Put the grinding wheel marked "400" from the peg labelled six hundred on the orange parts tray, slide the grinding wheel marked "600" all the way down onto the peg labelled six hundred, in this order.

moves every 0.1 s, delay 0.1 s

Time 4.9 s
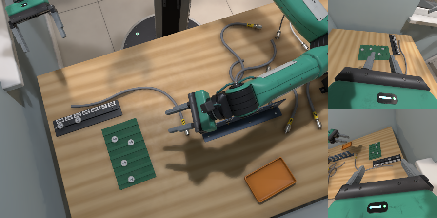C573 R411700362535550421406514468110e345658485 L497713306415550485482499598044e623702358

L451515506501496496500
L451515506501496496500
L451515506501495496500e458503477
L451515505500495496500e456503479
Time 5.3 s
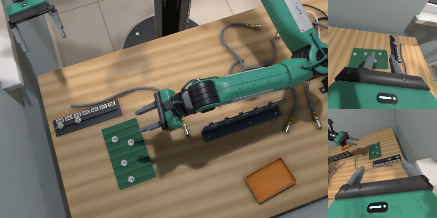C573 R411700362535550421406514468110e345658485 L475720308419556481476498597044e606704348

L451515506500496496500e453506482
L452514506501496497500e451507485
L452515506501495496500
L452515505501495496500
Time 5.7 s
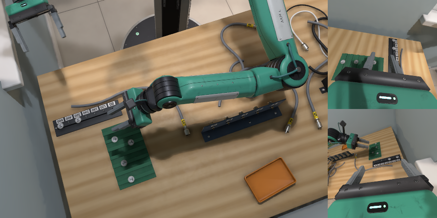C573 R410700362535550421406514468110e345658485 L453727310424561476469498595044e585707341

L452516506501496496500
L452516506501496496500
L452516506501495496500
L453516505501495496500
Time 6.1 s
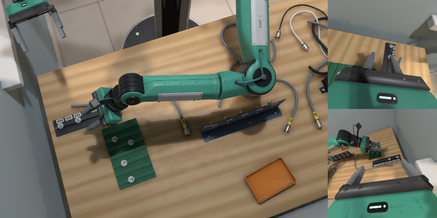C573 R410700362535550421406514468110e345658485 L431735312430566473463499593044e561709339

L455517505500496497500e448501504
L459517505500496497500
L466515504501497497500
L473512504501497498500
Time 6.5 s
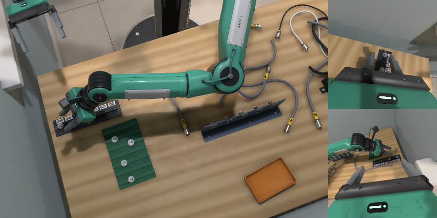C573 R410700362535550421406514468110e345658485 L413742313434569470458500591044e541710341

L482509502501498498500
L490506502500499499500
L496502501
hold
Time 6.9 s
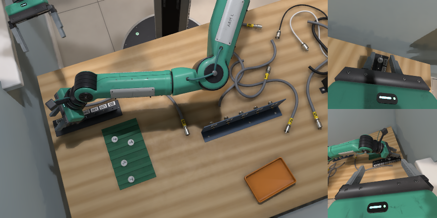C573 R410700362535550421406514468110e345658485 L407745314436571469457500590044e534710343

hold
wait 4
L502498501
L503498501
hold
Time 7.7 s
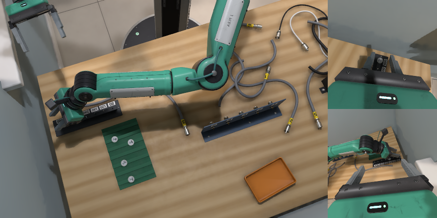C573 R410700362535550421406514468110e345658485 L407745314436571469457500590044e534710343

hold
hold
L500506500500500500487
L499513499
L500515499
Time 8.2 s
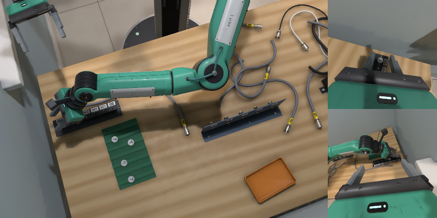C573 R410700362535550421406514468110e345658485 L407747314436571469457500590031e534712344

L501513499
L501512500
L501511500
L501509500
